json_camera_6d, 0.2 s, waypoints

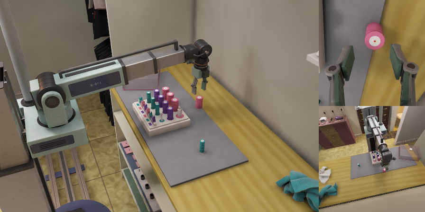R 199 -84 1646, 0 80 60, 81 -36 47, 52. Base. Camera 1854, -3 -82 -57
{"arm": {"position": [0.199, -0.084, 1.646], "rotation": [-0.590, -0.484, 0.646, 0.808, -0.355, 0.471], "gripper": 0.052}, "base": [0.000, 0.000, 0.000]}

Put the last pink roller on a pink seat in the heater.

{"arm": {"position": [0.204, -0.072, 1.659], "rotation": [-0.601, -0.438, 0.669, 0.799, -0.360, 0.482], "gripper": 0.053}, "base": [0.000, 0.000, 0.000]}
